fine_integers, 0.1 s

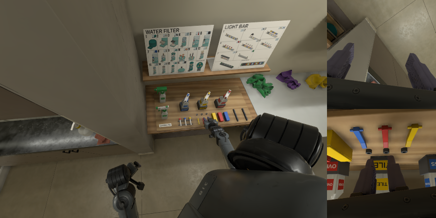R 153 -561 923, 48 -54 -69, 65 74 -13, 23. L 310 91 1148, 0 0 -100, 0 100 0, 94. Base. Head -50 65. Camera 199 -47 1886, 28 -33 -90, -77 -64 0
15278,-56129,92338,7839,22612,-4984,2348,30953,9079,114819,1,31414,3,9400,0,0,0,-8723,11264

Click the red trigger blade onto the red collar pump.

15526,-55425,91454,8986,22124,-3767,2348,30957,9070,114817,0,31416,0,9400,0,-1,0,-8720,11264
